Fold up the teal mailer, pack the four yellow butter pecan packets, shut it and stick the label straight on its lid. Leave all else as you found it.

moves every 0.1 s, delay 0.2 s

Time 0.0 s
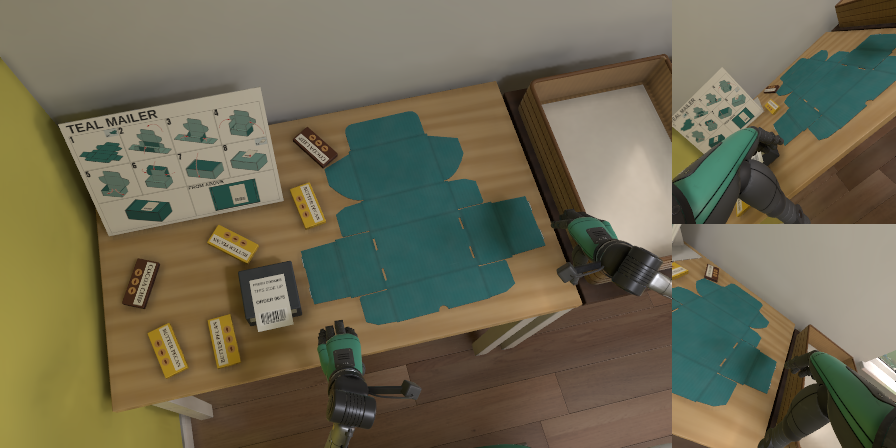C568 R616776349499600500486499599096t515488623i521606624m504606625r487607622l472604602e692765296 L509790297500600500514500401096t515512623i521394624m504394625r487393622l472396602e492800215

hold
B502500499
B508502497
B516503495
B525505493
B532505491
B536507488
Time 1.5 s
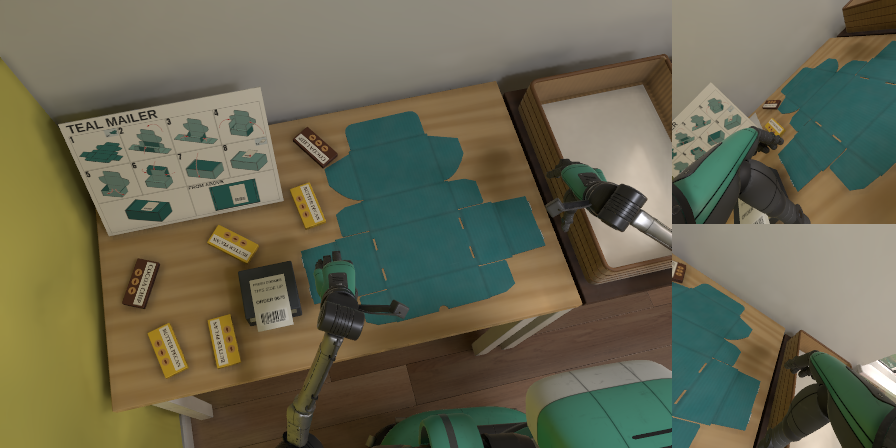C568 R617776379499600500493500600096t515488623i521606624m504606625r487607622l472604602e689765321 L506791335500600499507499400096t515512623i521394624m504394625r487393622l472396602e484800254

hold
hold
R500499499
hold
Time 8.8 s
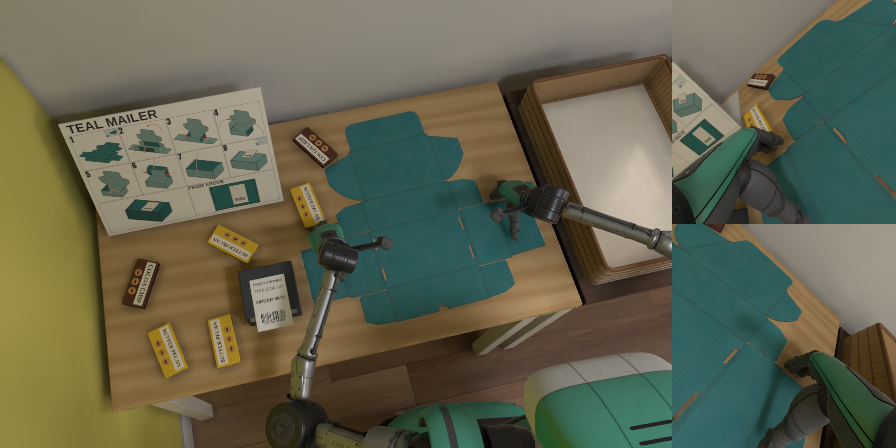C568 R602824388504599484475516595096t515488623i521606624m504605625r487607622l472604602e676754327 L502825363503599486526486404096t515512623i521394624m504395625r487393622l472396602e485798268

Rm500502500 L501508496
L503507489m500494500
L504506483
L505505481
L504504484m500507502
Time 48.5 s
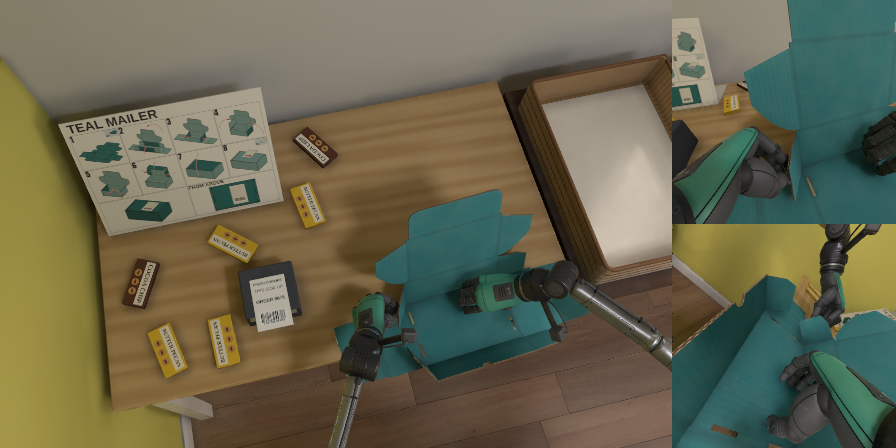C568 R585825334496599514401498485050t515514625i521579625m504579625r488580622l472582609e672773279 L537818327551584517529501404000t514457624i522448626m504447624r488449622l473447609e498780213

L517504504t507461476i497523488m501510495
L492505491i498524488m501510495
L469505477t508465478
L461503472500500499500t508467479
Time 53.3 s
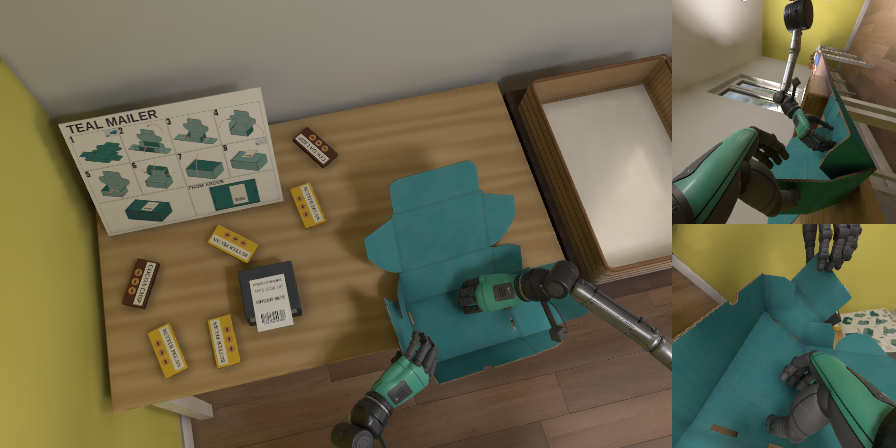C568 R585825334496599514401498486050t515514625i521579625m504579625r488580622l472582609e672773279 L544794304514562577417550475041t515482624i521426625m504425626r488425622l472423609e508790182

L529496508
Rt505509499 L510499503t500497500
hold
Lt501497500
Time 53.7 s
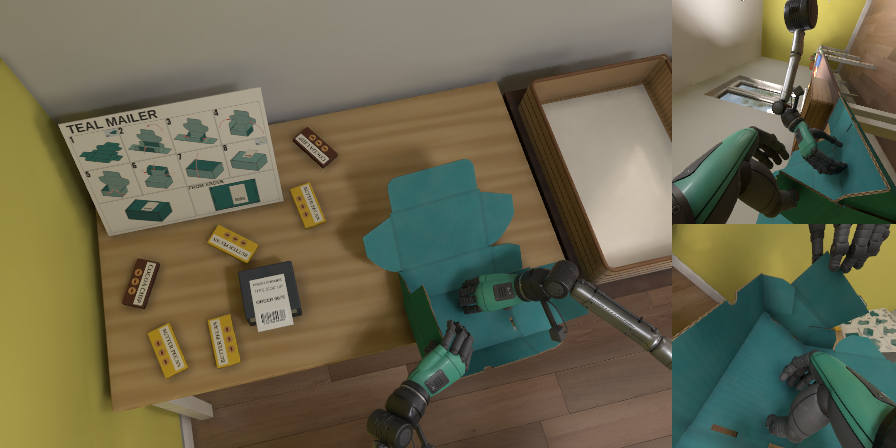C568 R585825334496599514401498486050t515514624i521579625m504579625r488580622l472582609e672773279 L557792307514562577417550475040t513481624i521426625m504425626r488425622l472423609e503785188

Ri500497500 L498502502t501499500i500498500m500499499r500498500l500498500
L481505493t502503500i500495500m500495499r500495500l500495500
L459509481499500500500t502501500i500498500m500499500r500499500l500498500
L454514465498500498500t502507500i500494500m500495500r500495500l500495500
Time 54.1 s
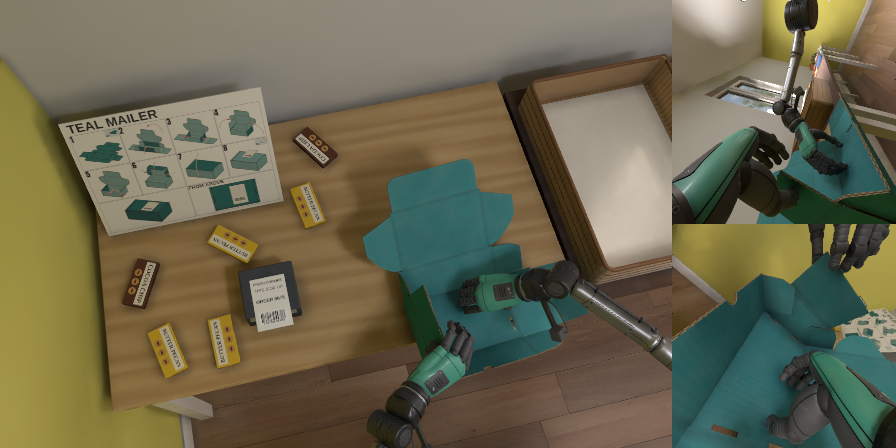C568 R585825334496599514401498486050t515514624i521579625m504579625r488580622l472582609e672773279 L555792306514562577417550475042t514481624i521424625m504424625r488423622l472421609e504786186

L464517454496499497500t502513500i500490500m500491500r500490500l500490500
L472516457491497492500t501520499i500485500m500485500r500485500l500486498
L473513468484494486500t500519500i500484500m500483500r500484500l500486496e514491471
L470511478479493480500t499516499i500483500m500482500r500483500l500487494e500486483
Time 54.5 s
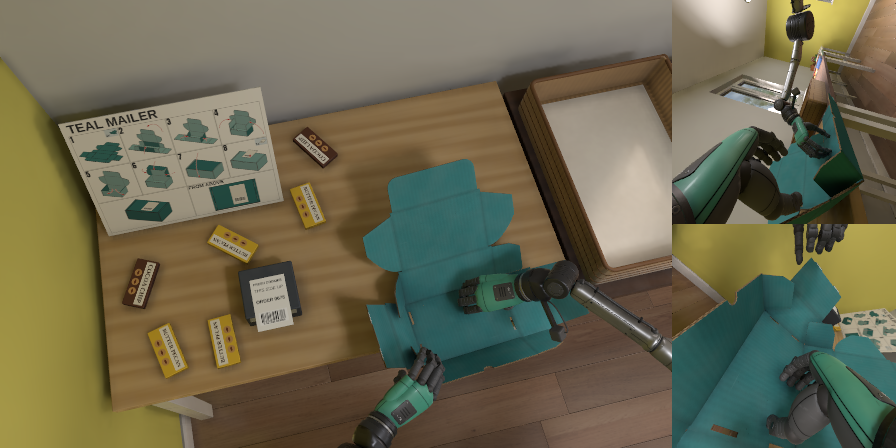C568 R585825334495599514401498486050t515514624i521579625m504579625r488580622l472582609e672773279 L540797289516565574420553471066t516494624i521413625m504414625r488413622l472410609e518791168

R501514499t504508500m500498500r500498500l500499500 L469512482476492478500r500487500
R501494492t501507500i500492500m500495500r500493500l500493500 L469511484476492478500
R500469483t501506500i500490500m500495500l500490500 L470511484477492479500i500499500
R498449477500503502500t499504500i500495500m500495500r500495500l500495500e527483503 L470510482477492479500
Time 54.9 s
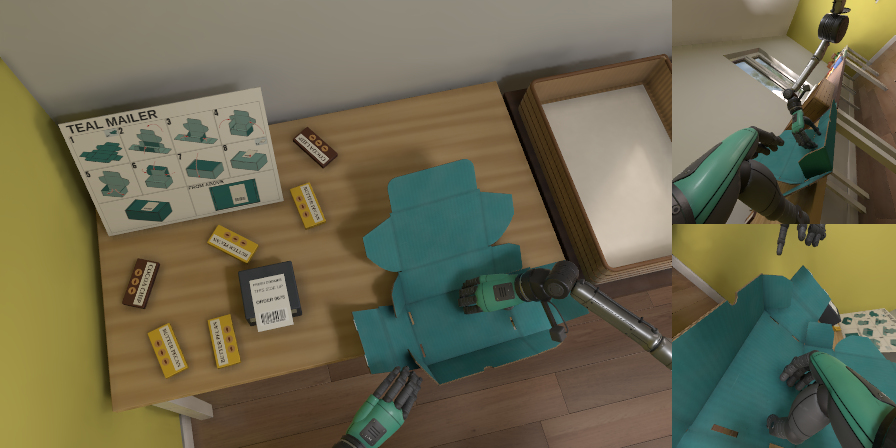C568 R585825333496599513401498485044t516518624i521577625m504577625r488578622l472580609e673773279 L529802280530578555441561447096t515510623i521397625m504396625r488395622l472400604e518786162

R499446474501506504500t499503500i500496500m500495500r500495500l500496500 L471510480477492479500
R501462473502513507500i500498500m500496500 L470511480477492479500
R501479474502519510500t500501500m500499500 L471511482478492479500e489484499
R502492474502524512500t501514497i500492498m500496499 L480508488484494486500
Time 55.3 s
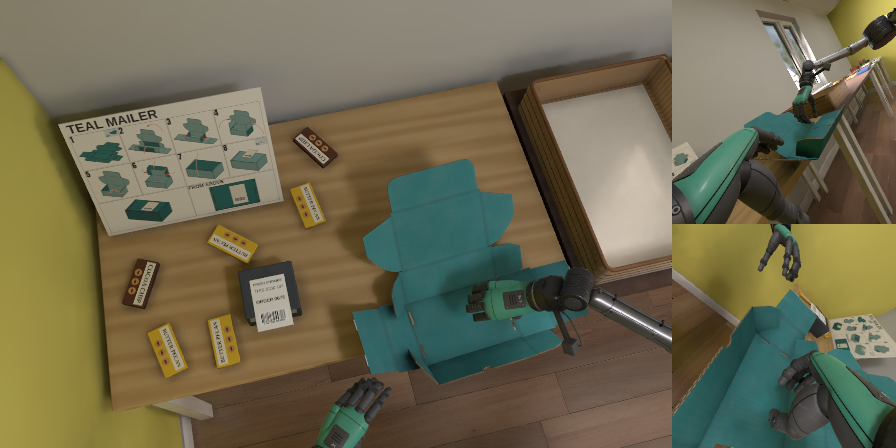C568 R585806323492598516400493494033t515522624i521570625m504571625r488571622l472573609e685768279 L517806271549580535466554423096t515510623i521396625m504396625r488395622l472399604e515781161

R501498473502526514500t500502500i501500500m500499500 L491504495
R501500472503527515500t500508498i500496499m500496499 L499501499499500499500
R501501471503527515500t499494501i500504501m500501500
R501500472504528515500
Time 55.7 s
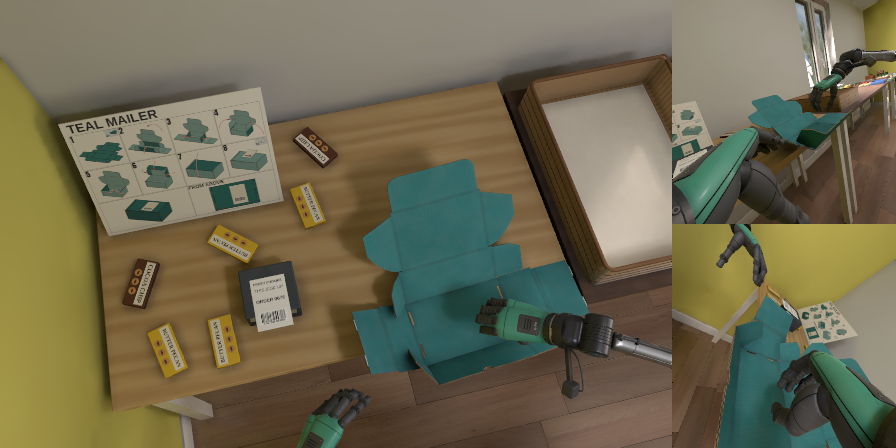C568 R585804313482595524407475527024t516529623i521566625m504568625r488570622l472572609e697774273 L513808268558577527477547415096t515510623i521396625m504396625r488395622l472399604e512778161

R500500473504528515500 L500500500
R500500474504529514500t500498501
R500501475504528514500
R500503479503525513500
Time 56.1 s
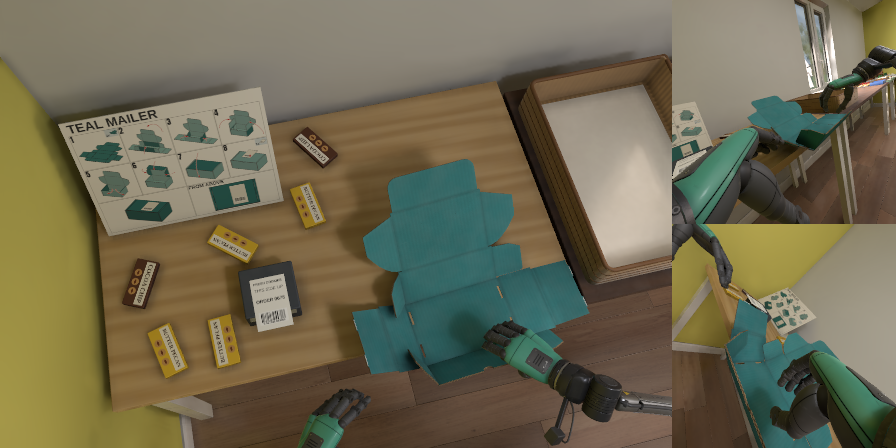C568 R585804301474588539435454560030t515524624i521569625m504569625r488570622l472572609e698790263 L513808268558577527477547415096t515510623i521396625m504396625r488395622l472399604e513778161

R499507484503521511500
R498514493502515507500
R497520502502510504500
R496524509e495505495
